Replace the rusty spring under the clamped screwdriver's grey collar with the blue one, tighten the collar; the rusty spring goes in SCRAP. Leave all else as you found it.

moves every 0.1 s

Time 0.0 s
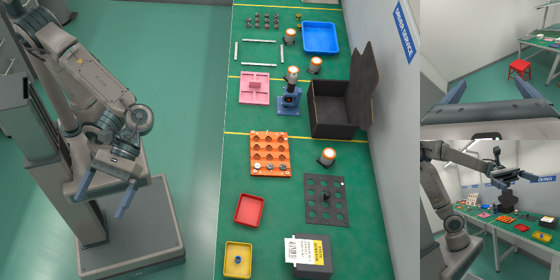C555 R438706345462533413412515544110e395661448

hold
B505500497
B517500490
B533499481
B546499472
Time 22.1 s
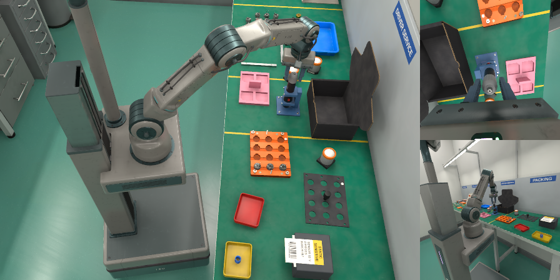C555 R584766509500600501403499526042e515684460

R500500500500556500500
R500499500499557500500
R500500500499557500500
R500500500499556500500
R500500500500556500500
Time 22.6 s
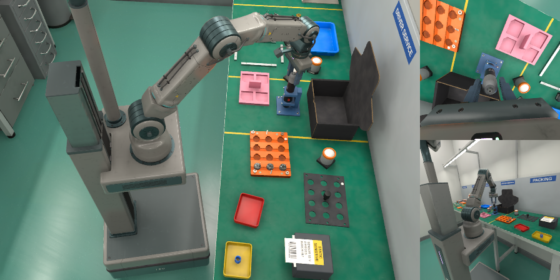C555 R584766509500600500472500596042e511682467

R500500500500557500500e496499508
R500500499500557501500
R500500499500556501500
R500500500499556500500
R500500500499557500500
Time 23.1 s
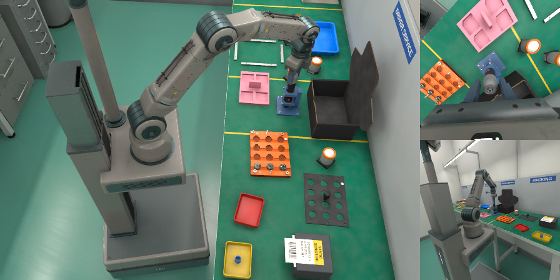C555 R584766509500600500560500580042e509682472

R500499500500557500500
R500499500500556500500
R499500500499556500500
R499500500499557500500
R500500500500557500500
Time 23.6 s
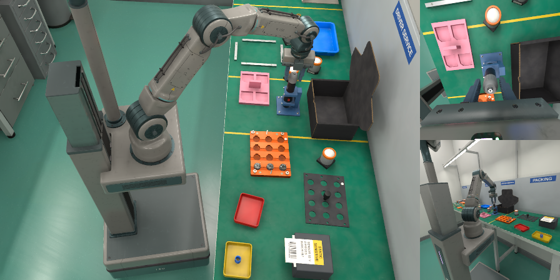C555 R584766509500600500598500479042e506682479

R500500500500556500500
R500500500500555500500
R500500500500547500500
R500500499500537500500
R500500500499521500500
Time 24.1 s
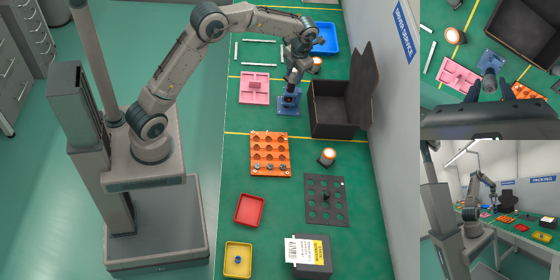C555 R584766509500600501551501414042e503682484

hold
hold
R500500499500500500460
R500500499500500500460
R500500500500500500466
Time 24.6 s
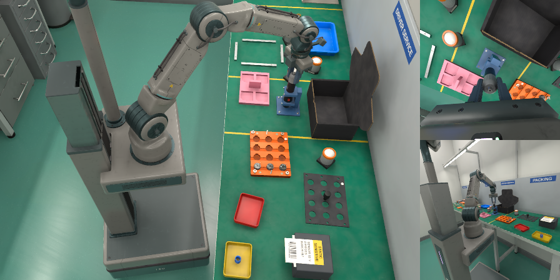C555 R584766509500600500549500413029e503683485

hold
R500500500501496500500
R500500500501477500500
R500500500500456500500
R500500500500445500500
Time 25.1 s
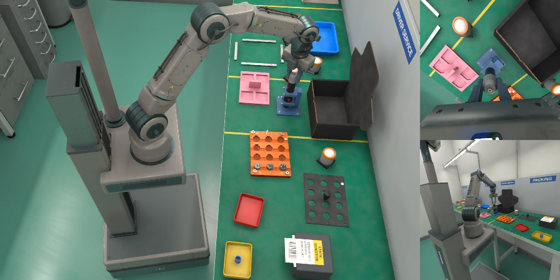C555 R584766509500600500574500433029e504682483

R500500500501444500500
R500500500501444500500
R500500500501443500500e507499485
R500500500501443500500
R500500500501443500500
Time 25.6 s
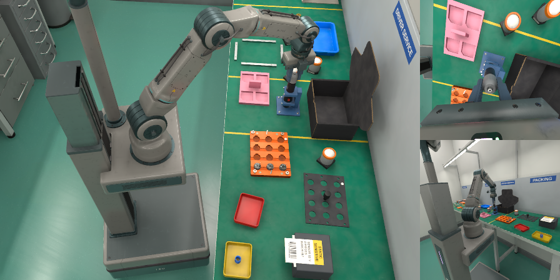C555 R584766509500600500592500538029e507681476

R499500500500443500500
R499500500500444500500
R499500500501444501500
R499500500501443501500
R499500500501443500500
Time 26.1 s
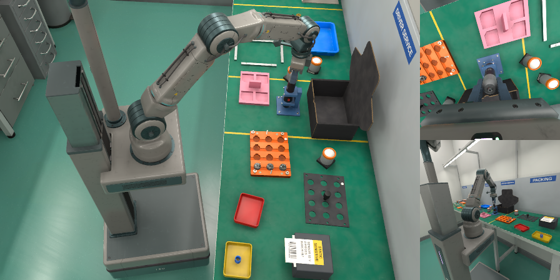C555 R584766509500600500515500599029e510682470

R499500500501443500500
R499500500501444500500
R499500500501444500500
R499500500501443500500
R499500500501443500500e509504484
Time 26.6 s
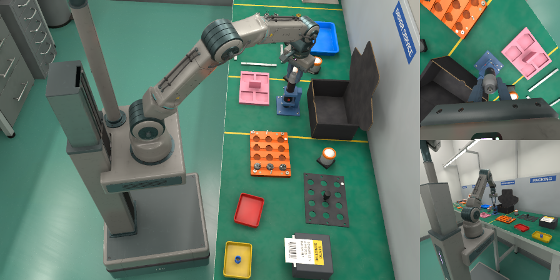C555 R584766509500600500430500571029e512683464

R499500500501443501500
R499500499501444501500
R499500499501444500500
R499500499501443500500
R500500500500443500500
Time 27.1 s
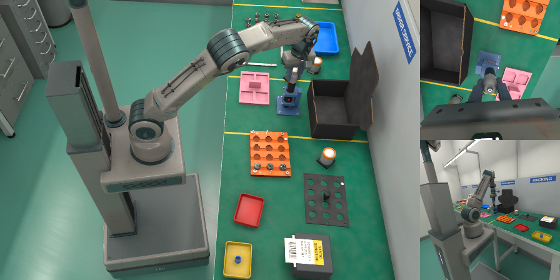C555 R584766509500600500406500466029e516685457

R500500500500444500500
R500499500501444500500
R500499500501443500500
R500498500501443500500
R500498500501443500500
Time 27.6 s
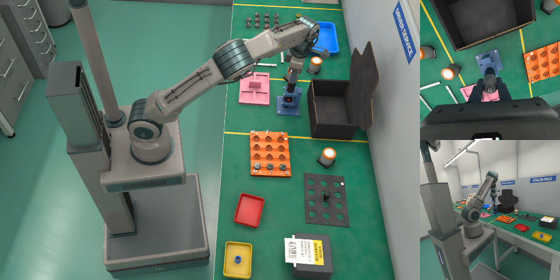C555 R584766509500600500480500402029e520689451

R500497500501443500500
R500497500501445500500e509511486
R500497500501453500500
R500497500501464500500
R500497500501479500500
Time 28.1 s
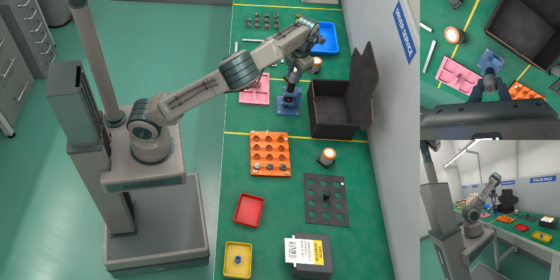C555 R584765509500600499555500417029e525694446

hold
hold
hold
R500498500501500500513
R500499500501504500500
R500500500501523500500
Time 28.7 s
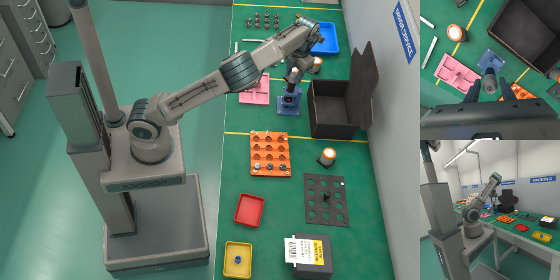C555 R584765509500600500561500420042e525694445

R500502500500544501500
R499501500499554501500
R499500500499556500500
R500500500500557500500
R500500500500557500500
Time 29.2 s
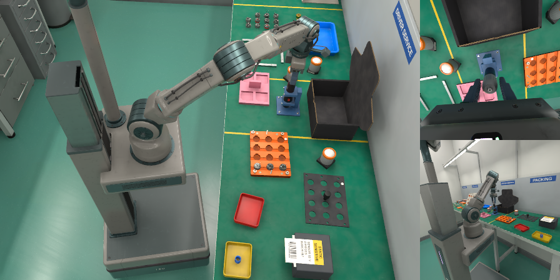C555 R584765509500600501472501404042e520689451

R500500500499557500500
R500500500499556501500e494494510
R500500500500556500500
R500500499500557500500
R499500500499557501500
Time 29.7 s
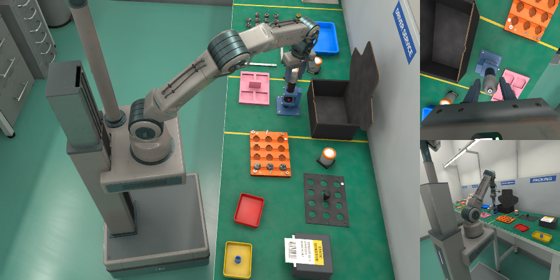C555 R584766509500600501403501475042e516685457

R500500501499556501500
R500500500499556500500
R500499500499557500500
R499499500500557500500
R500501500500556500500
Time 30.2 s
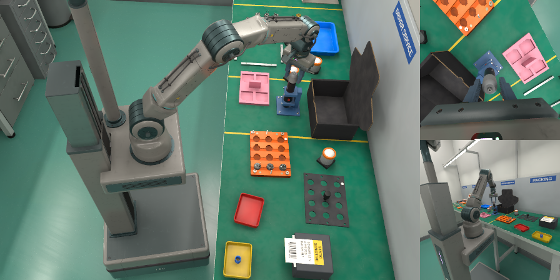C555 R584766510500600500429500570042e513683464

R500500499500556500500
R500499500499557500500
R500500500499557501500e496500509
R500500500500556501500
R501500499500556500500
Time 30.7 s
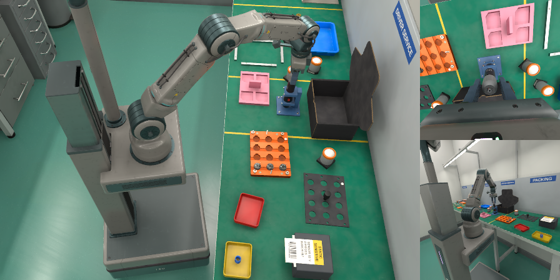C555 R584766510500600500513500599042e510682469

R500499500499556500500
R499500500499557500500
R500500500500557500500
R500500500500557500500
R500500500499556500500
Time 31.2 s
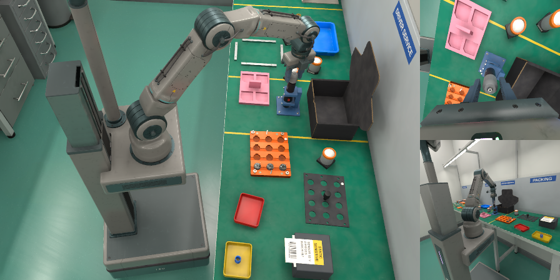C555 R584765509500600501595500530042e507681476

R500500500499556500500
R500500500500557500500
R500500500500557500500
R500500500499555500500
R500500500499547500500
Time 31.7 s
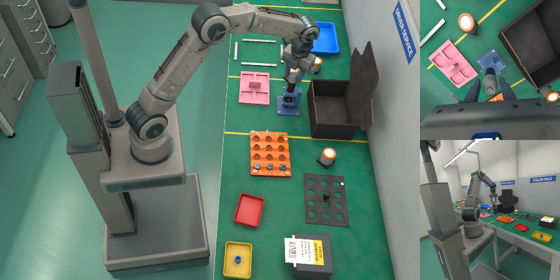C555 R584766510500600500576501435042e504682483

R500500500500536500500
R500499499500521500500
hold
R500500500
R500500500500499500460
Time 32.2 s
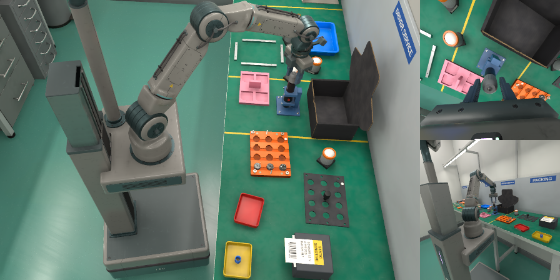C555 R584765510500600500549501413042e503682485

R500500500500500500460
R500500500500500500460
R500500500500500500490
R500500500500496500490
R500500500500477500490
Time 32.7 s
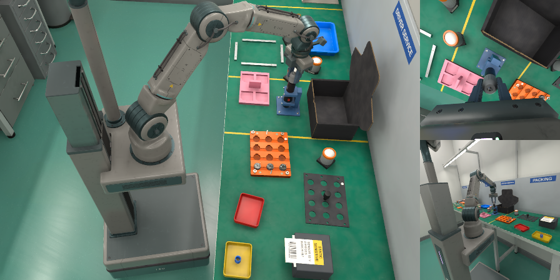C555 R584766510500600500550501414029e504683485

R500500500500456500500
R500500500501446500500
R500500500501444500500e506497484
R500500500501443500500
R500500500501443500500
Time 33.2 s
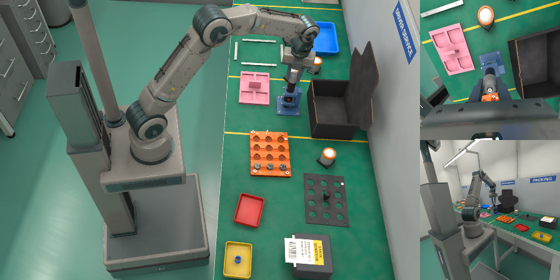C555 R584765509500600500597500477029e506681478

R500500500501443500500
R500500500501444500500
R500500500501444500500
R500500500501443501500
R499500500501443501500
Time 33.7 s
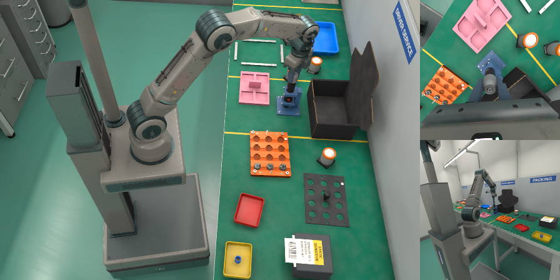C555 R584765509500600500562500579029e508681473

R499500500501444501500
R499500500501444501500
R499500500501443501500
R499500500501443501500
R499500500501443501500
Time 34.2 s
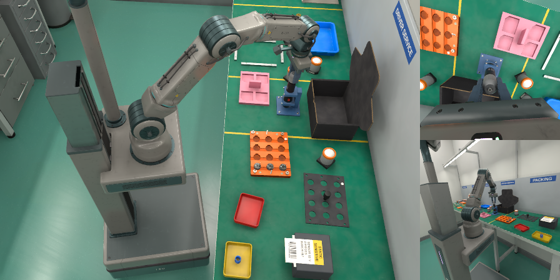C555 R584765509500600500464500593029e511682467

R499500500501443501500
R499500500501444501500
R499500500501444501500e509506484
R499500500501443501500
R500500500501443501500
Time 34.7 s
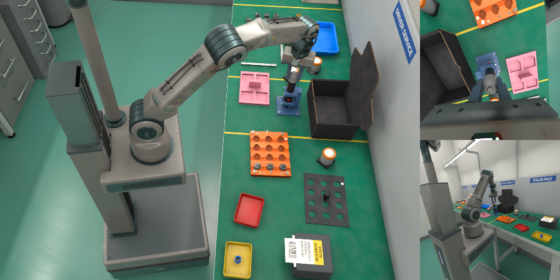C555 R584765509501600500402501517029e515684460

R500500500501444501500
R500500500501444501500
R500500500501443501500
R500499500501443501500
R500499500501443501500
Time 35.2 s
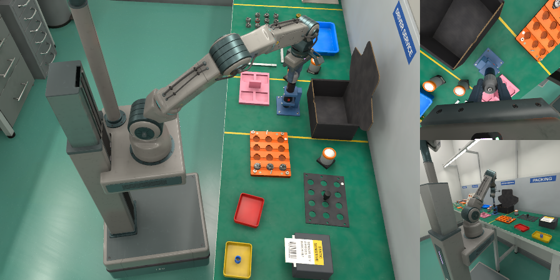C555 R584765509501600500434500425029e519687453

R500498500501443501500
R500498500501444501500
R500497500501444500500
R500497500501445500500
R500497500501452500500
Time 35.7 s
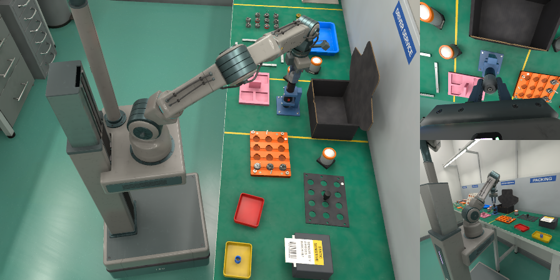C555 R584764509500600500530500405029e523691447

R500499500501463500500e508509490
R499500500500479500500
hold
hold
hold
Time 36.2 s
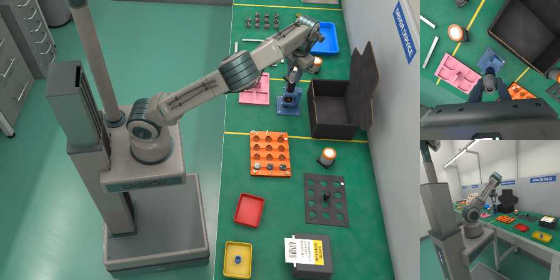C555 R584764509500600500561500421029e525693445

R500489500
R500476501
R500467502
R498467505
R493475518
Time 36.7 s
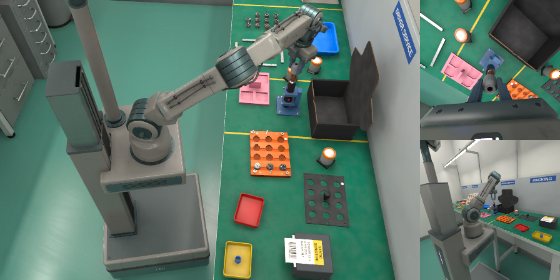C555 R584752510500600500560500420030e522690447

R486486533500499500500
R482500545
R480511550500499500500
R480518550
R480522550500499500500
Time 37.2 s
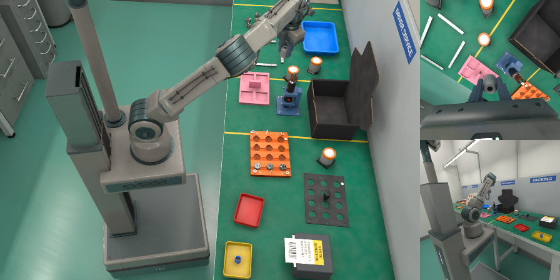C555 R575753532500600500562500421029e523692461

R480524549
R480526548500499500500
R481527547500498500500
R481529545e504522533
R481532544
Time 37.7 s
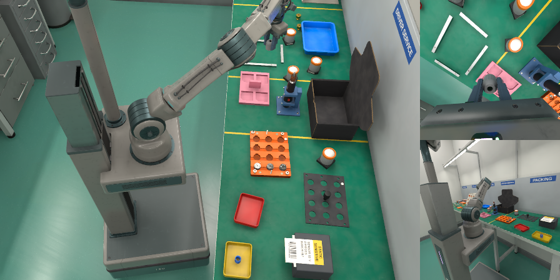C555 R564767558500600500563500423029e525702479

R482533543501499500500
R483535542
R484537541500499500500
R485541537500499500500
R487543532
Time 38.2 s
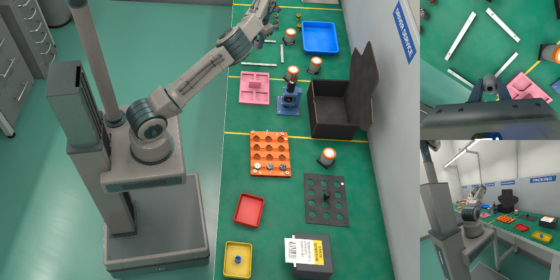C555 R556786579499600500565500424029e524716498

R491541520501499499500
R496536509
R499526502
R500517500
R500509500
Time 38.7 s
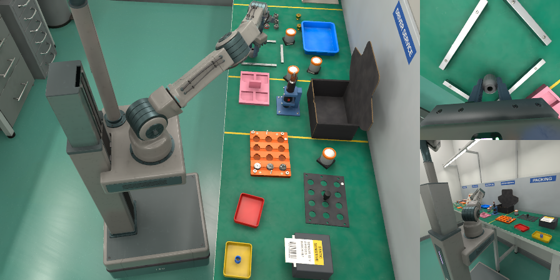C555 R553803585500600501565500424029e524725504

R500505499
hold
hold
R500500500500500500500
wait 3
R500500500500500500517
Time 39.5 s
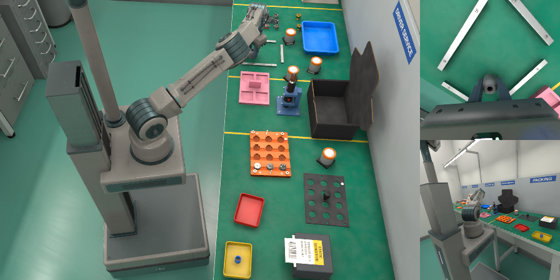C555 R553804585500600501565500424029e524725504

hold
hold
hold
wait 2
R500489499
R500478499
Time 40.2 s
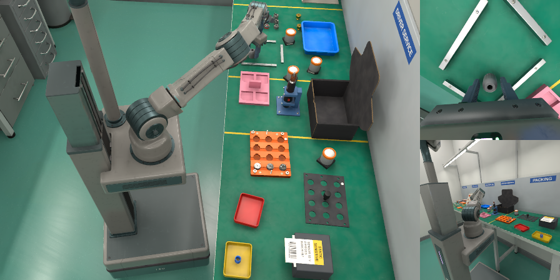C555 R553801585500600501565500424046e524725504

R501467496500501500500
R504463492500503498500
R508459482500505496500
R512458472501507494490
R516459464501509493500
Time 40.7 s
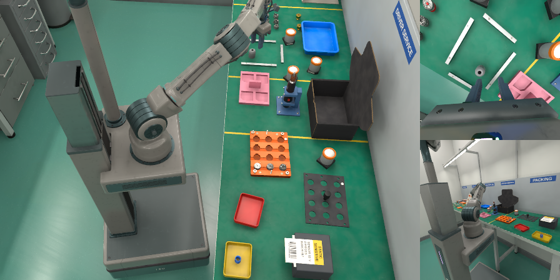C555 R557781576507600502559497419036e522710496

R517463461502510492500
R518466459502510492500
R519468456502511491500
R520470455503511491500e487466461
R519471455504511490500e485469462
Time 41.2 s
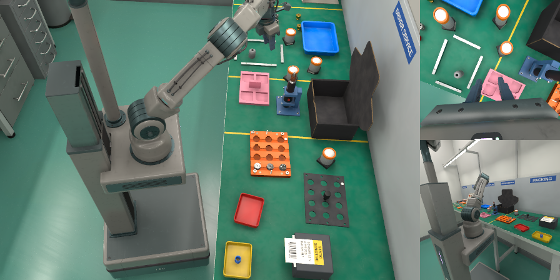C555 R566765556522598503543493410036e517690476

R520473454504512490500
R520475454504512491500
R521477453504511491500
R521479451505510491500
R520482450505509492500
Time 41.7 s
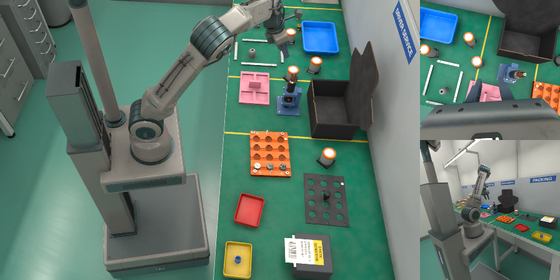C555 R577751529541591505521496402036e505676459

R520486450505508493500
R519497454504507494500
R516508461503506495500
R510520476502504497500
R504527490
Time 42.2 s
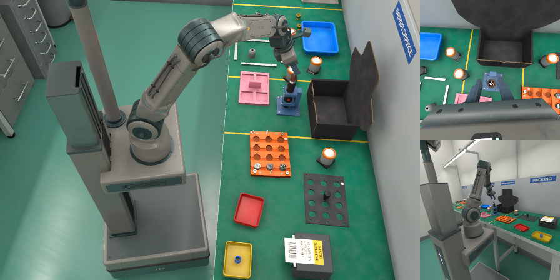C555 R585755510549587506511501401036e498671449

R500528498
R500523500
R500515500
R500509500
R499505500500500499500
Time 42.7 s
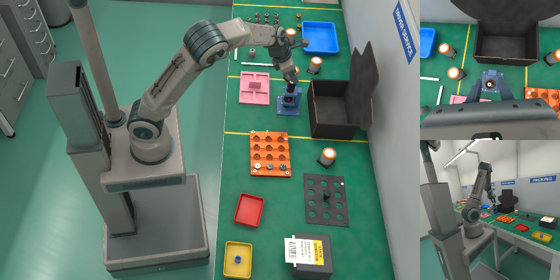C555 R585764510549587506511501401036e501673451

hold
R500501500
hold
hold
hold
hold
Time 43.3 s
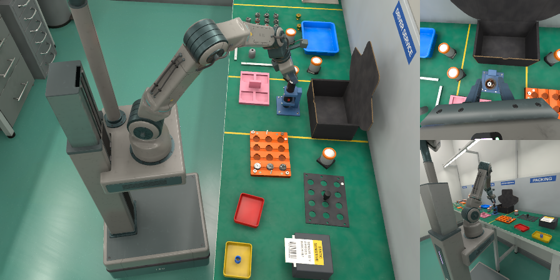C555 R585764510550586506511501401036e501673451

R501499500499500500464
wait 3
R500500500
hold
hold
R500489500
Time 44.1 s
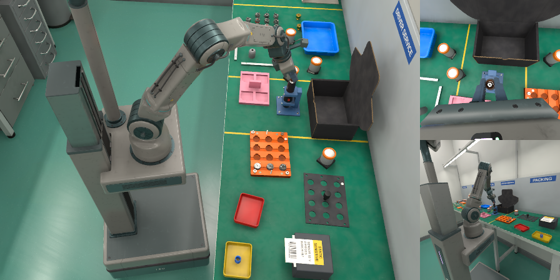C555 R586764510550587505511500401018e501673451

R500476500
R500468500501501500500
R499467497
R495472486500504502500
R489478472500507503500
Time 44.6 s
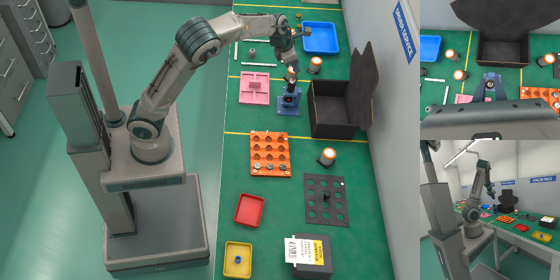C555 R585750507549587504508500400018e495669449

R484488458501510503500
R480497449501512504500
R478504446501514504500
R479508447501516504500
R479511447501518504500
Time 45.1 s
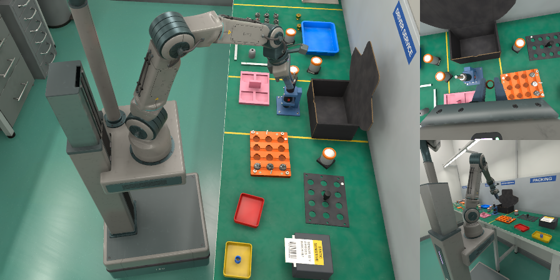C555 R575748482544590496485502401018e478663445

R479512448501518504500
R479513449500519504500
R480513451499519503500
R481514453499519503500
R481514454499519502500
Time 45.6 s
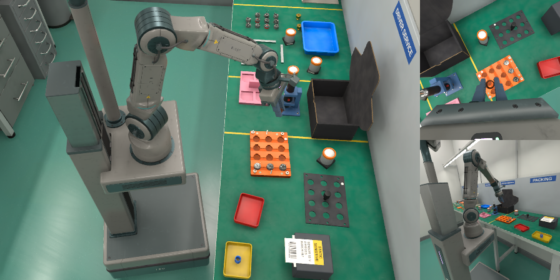C555 R564755456535592483453501412018e469660446

R481515454499519502500
R481515454498518501500
R481516454498518501500
R481517455497519500500
R481519454497519499500
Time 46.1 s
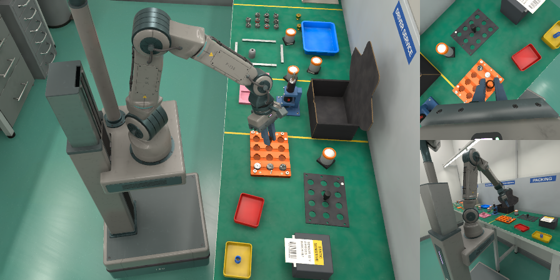C555 R554764432525592470426498433018e467660445

R481520453497519499500
R480522452497518499500
R480523452496518498500e512504482
R480525453496517498500
R480527454496515498500
